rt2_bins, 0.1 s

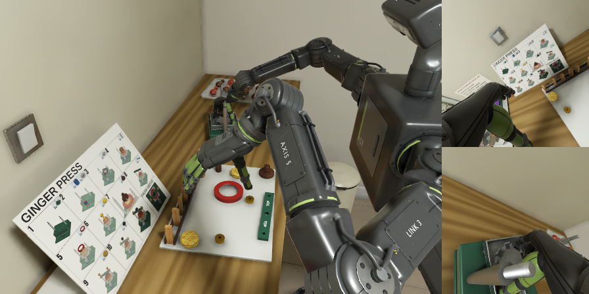R 514 -520 80, -2 -4 -100, 82 -58 1, 65, tips 15 -8 124, 15 98 126, 6 45 63, -10 43 56, -22 42 51. L 449 195 307, 0 0 -100, -100 0 0, 96, tips 15 12 123, 21 -106 124, 4 -106 125, -13 -107 122, -28 -104 102. Base. Camera 385 726 736, 9 -84 -54, -99 -11 -1

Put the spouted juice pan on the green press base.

0 128 128 128 128 128 128 80 128 128 128 128 129 128 128 128 128 128 128 128 128 128 128 128 128 128 128 128 128 0 128 128 128 128 128 128 128 128 128 128 128 128 128 128 128 128 128 128
